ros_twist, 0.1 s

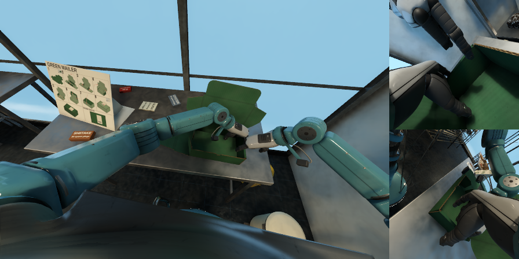R 409 -164 104, 21 -3 -98, -3 100 -3, 49, tips 11 -2 124, 21 96 126, 5 28 89. L 489 -122 54, 19 -7 -98, -2 100 -7, 61, tips 16 5 124, 15 -98 126, 6 -43 74. Base. Head 11 53. Camera 108 15 596, 59 11 -80, 19 -98 0

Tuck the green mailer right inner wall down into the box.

right_twist: {linear: {x: 0.000, y: 0.000, z: 0.000}, angular: {x: 0.00, y: 0.00, z: 0.00}}
right_gripper: {position: 0.049}
right_thumb: {thumb_x: 0.000, thumb_y: 0.000, thumb_z: 0.000}
right_index: {index_x: 0.000, index_y: 0.000, index_z: 0.000}
right_middle: {middle_x: 0.000, middle_y: 0.005, middle_z: -0.021}
left_twist: {linear: {x: 0.000, y: 0.000, z: 0.000}, angular: {x: 0.00, y: 0.00, z: 0.00}}
left_gripper: {position: 0.061}
left_thumb: {thumb_x: 0.000, thumb_y: 0.000, thumb_z: 0.000}
left_index: {index_x: 0.000, index_y: 0.000, index_z: 0.000}
left_middle: {middle_x: 0.000, middle_y: 0.000, middle_z: 0.000}
cmd_vel: {linear: {x: 0.000, y: 0.000}, angular: {z: 0.00}}
head: {pan: 0.00, tilt: 0.00}
